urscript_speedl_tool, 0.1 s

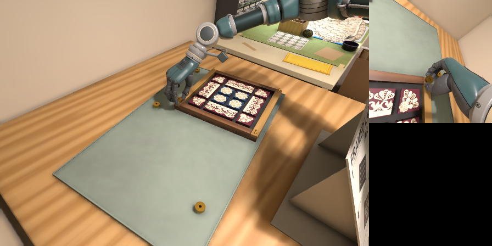R 0 471 661, -3 100 -2, -82 -4 -57, 17, tips 15 34 124, 25 64 126, 6 67 125, -10 40 64, -21 39 57. Base. Camera 522, 2 66 75, 100 -3 0

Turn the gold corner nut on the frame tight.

speedl(in_tool([-0.002, 0.004, 0.002, -0.02, -0.03, 0.65]), a=5)
rq_move(251)
set_thumb([0.000, 0.000, 0.000])
set_index([-0.004, -0.015, -0.006])
set_middle([0.000, 0.000, 0.000])
set_ring([0.000, 0.000, -0.011])
set_little([0.000, 0.000, 0.000])
set_base([0.000, 0.000, 0.00])
